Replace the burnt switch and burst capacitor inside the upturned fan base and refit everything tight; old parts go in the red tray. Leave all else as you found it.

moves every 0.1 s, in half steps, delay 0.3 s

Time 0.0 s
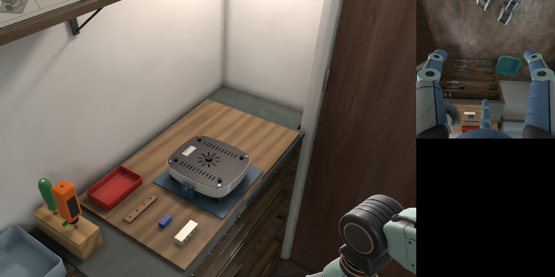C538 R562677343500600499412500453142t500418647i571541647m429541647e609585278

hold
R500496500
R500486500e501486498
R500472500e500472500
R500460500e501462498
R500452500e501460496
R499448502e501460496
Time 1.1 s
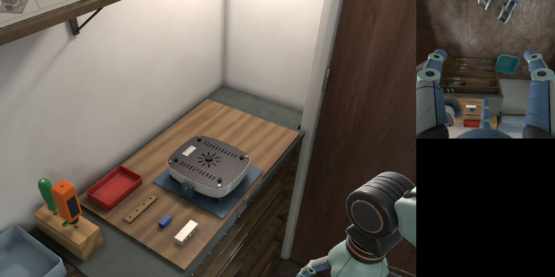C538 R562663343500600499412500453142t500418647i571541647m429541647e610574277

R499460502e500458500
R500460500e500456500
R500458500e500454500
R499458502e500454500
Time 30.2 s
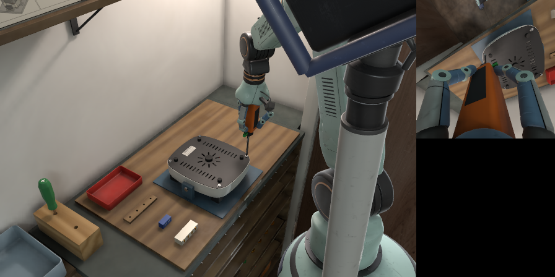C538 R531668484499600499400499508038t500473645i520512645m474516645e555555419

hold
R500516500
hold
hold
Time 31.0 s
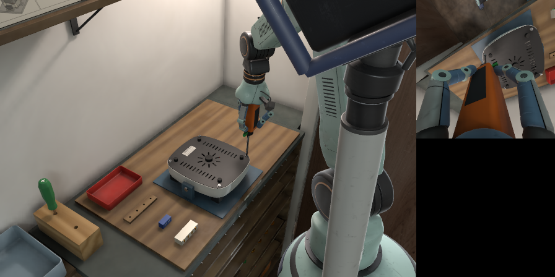C538 R531668484499600499400499508038t500473645i520512645m474516645e555555419

hold
R500518500
hold
hold
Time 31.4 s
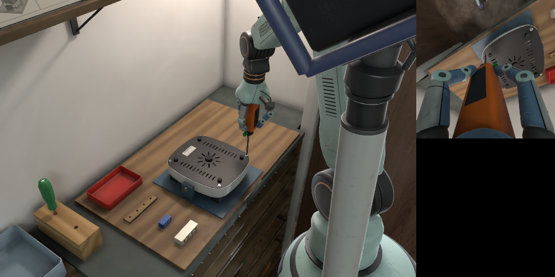C538 R531668484499600499400499508038t500473645i520512645m474516645e555555419

hold
hold
hold
R500512500
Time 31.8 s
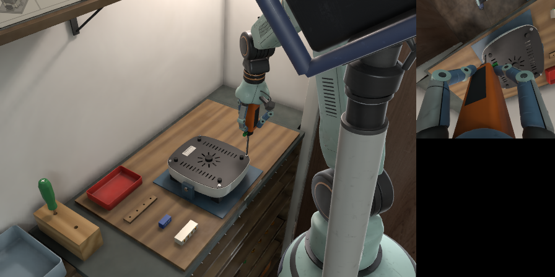C538 R531668484499600499400499508038t500473645i520512645m474516645e555555419

R500508500
R500504500
R500500500
R500492500
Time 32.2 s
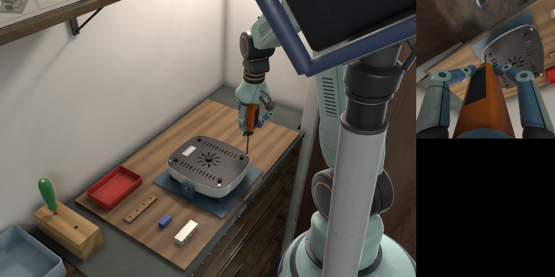C538 R531668484499600499400499508038t500473645i520512645m474516645e555555419

R499484497
R495474492
R488470480
R473478459
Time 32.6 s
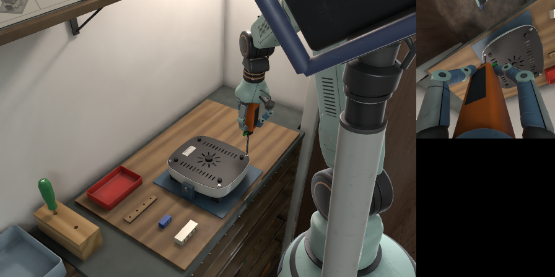C538 R531666484499600499400499508038t500473645i520512645m474516645e555554418

R457492438
R448500420
R440498410
R437498407500500500500
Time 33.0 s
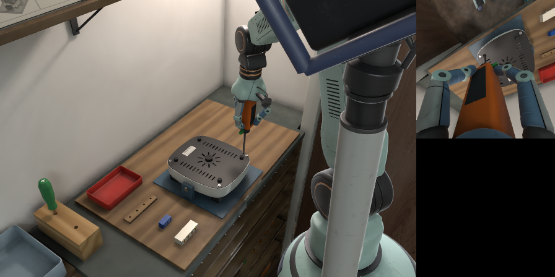C538 R525662476499600499400499508038t500473645i520512645m474516645e556552411

R442500413
R458502437
R476502463
R489502483
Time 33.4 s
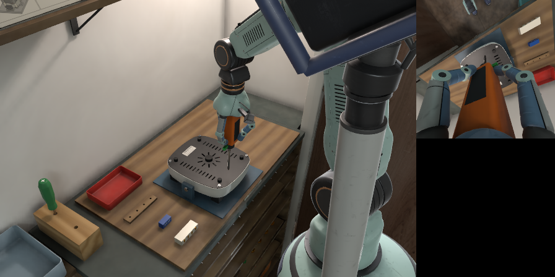C538 R512663457500600500400500508038t500473645i520512645m474516645e558550403

R496502494
R499500497
hold
hold
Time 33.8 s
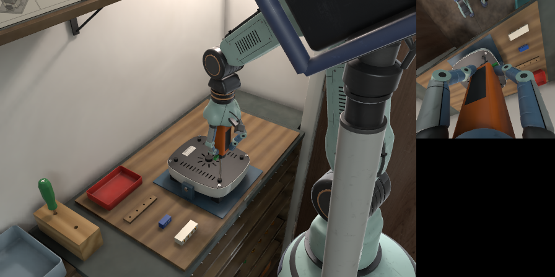C538 R509663452500600500400500508038t500473645i520512645m474516645e558550402

hold
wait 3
R500510500
R500522500
R500526500
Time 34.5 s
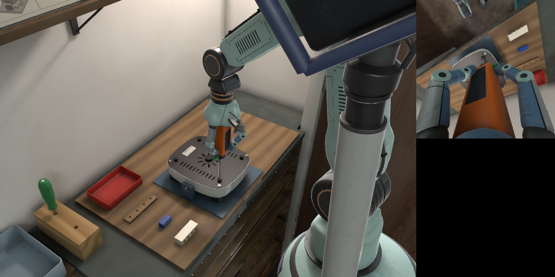C538 R509663452499600499400499508038t500473645i520512645m474516645e558550402

R500522500
R500520500
R500518500
R500518500
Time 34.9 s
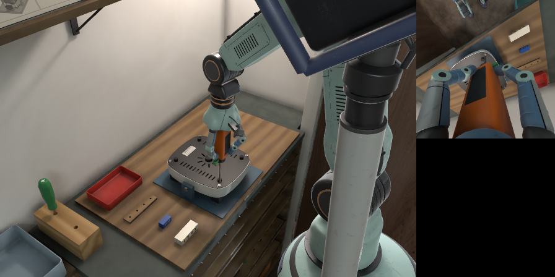C538 R509668452499600499400500508038t500473645i520512645m474516645e556551404

hold
hold
hold
hold
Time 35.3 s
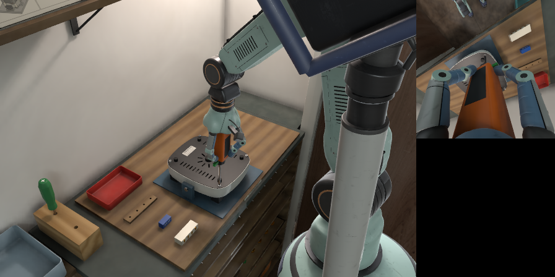C538 R509669452499600500400499508038t500473645i520512645m474516645e556551404

hold
hold
hold
R500518500
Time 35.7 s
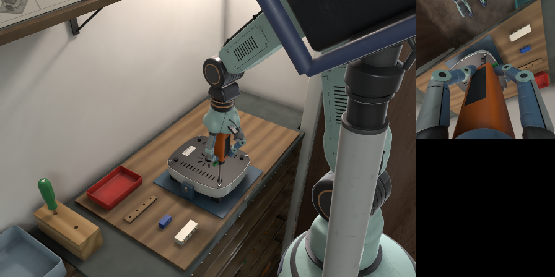C538 R509669452499600500400499508038t500473645i520512645m474516645e556551404

hold
hold
hold
hold
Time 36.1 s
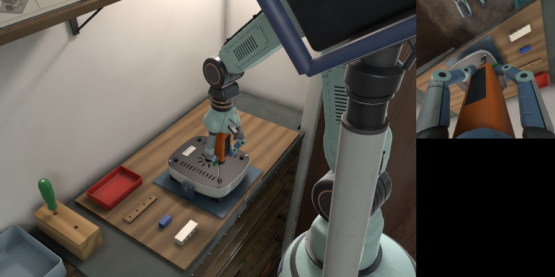C538 R509668452499600500400499508038t500473645i520512645m474516645e556551404

hold
hold
R500520500
hold
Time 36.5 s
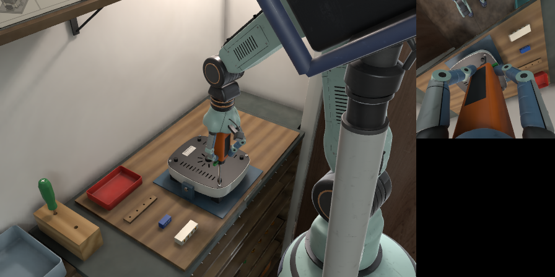C538 R509668452499600500400499508038t500473645i520512645m474516645e556551404

R500520500
hold
hold
hold
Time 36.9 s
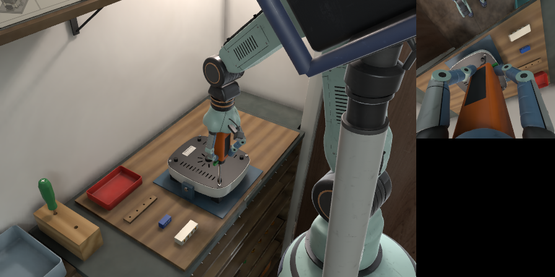C538 R509668452499600500400499508038t500473645i520512645m474516645e556551404

hold
R500520500
hold
hold
